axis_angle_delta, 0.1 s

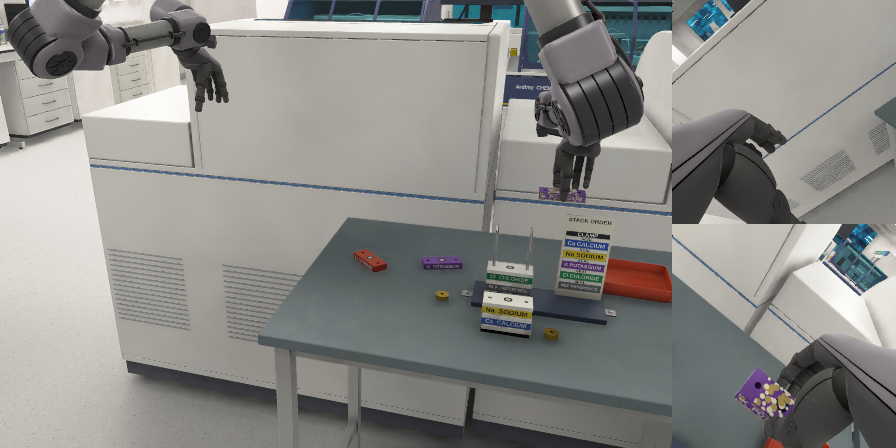R 369 -405 220, 0 0 -100, 100 5 0, 29, tips 15 25 124, 23 70 126, 5 69 125, -13 68 122, -31 63 109. L 397 395 359, 0 0 -100, -100 0 0, 96, tips 15 12 123, 26 -105 124, 5 -106 125, -16 -106 122, -40 -102 103. Base. Camera -873 -285 628, 89 26 -38, 28 -96 -1

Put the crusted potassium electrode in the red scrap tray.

right position: 0.1 0.0 0.1; gripper: 1.4; thumb: 0.8 5.2 -3.1; index: -0.3 -3.3 -1.4; middle: 0.0 -1.8 -0.7; ring: 0.1 -0.9 -0.3; little: 0.0 0.0 0.0
left position: 0.1 0.0 0.0
base: 4.0 -4.1 0.1
